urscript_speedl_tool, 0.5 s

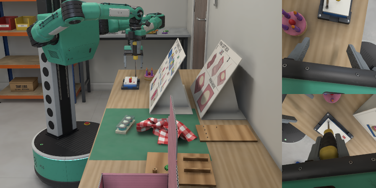R -33 401 1846, 0 100 0, 78 0 -63, 29. L -51 514 1947, -2 87 -50, -100 0 3, 85. Base. Camera 582, 0 34 94, 100 1 0

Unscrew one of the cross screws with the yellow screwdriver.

speedl(in_tool([0.005, -0.005, 0.000, 0.00, 0.00, -1.97]), a=5) # right
rq_move(253) # right
speedl(in_tool([0.000, 0.000, 0.000, 0.00, 0.00, 0.00]), a=5) # left
rq_move(59) # left
set_base([0.000, 0.000, 0.000])
